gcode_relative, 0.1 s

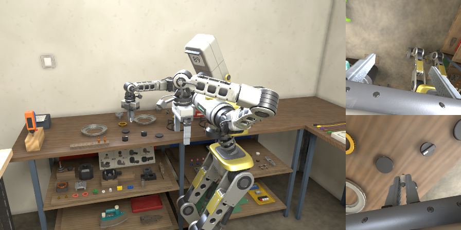R 416 -450 113, 1 0 -100, -74 67 -1, 10. L 321 346 344, 0 0 -100, 0 -100 0, 110. Base. Camera 612 1277 789, -25 -90 -35, -96 26 1

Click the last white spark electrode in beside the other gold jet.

T1 G91 G1 X-20.2 Y-11.9 Z0.5 A0.2 B0.1 C-2.0 S0.4
